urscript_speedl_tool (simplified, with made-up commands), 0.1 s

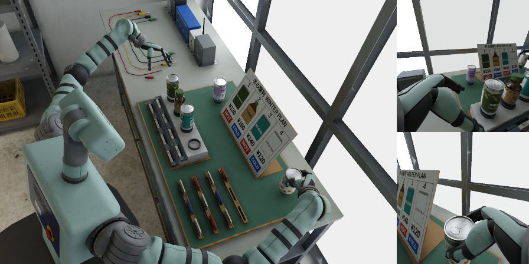R 365 963 589, -41 71 57, 81 0 59, 51, tips 13 7 105, 17 70 105, 3 71 105. L -126 915 1103, 26 71 -66, -93 -1 -37, 75, tips 12 5 104, 17 -80 107, 3 -83 105. Base. Camera 1089, 3 78 63, 100 -4 0

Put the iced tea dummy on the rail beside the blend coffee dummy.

right: speedl(in_tool([0.142, -0.111, 0.066, 0.04, 0.00, -0.05]), a=5)
right: rq_move(140)
right: set_thumb([0.000, 0.000, 0.000])
right: set_index([0.000, 0.000, 0.000])
right: set_middle([0.000, 0.000, 0.000])
left: speedl(in_tool([0.000, 0.000, 0.000, 0.00, 0.00, 0.00]), a=5)
left: rq_move(18)
left: set_thumb([0.000, 0.000, 0.000])
left: set_index([0.000, 0.000, 0.000])
left: set_middle([0.000, 0.000, 0.000])
set_base([0.000, 0.000, 0.00])
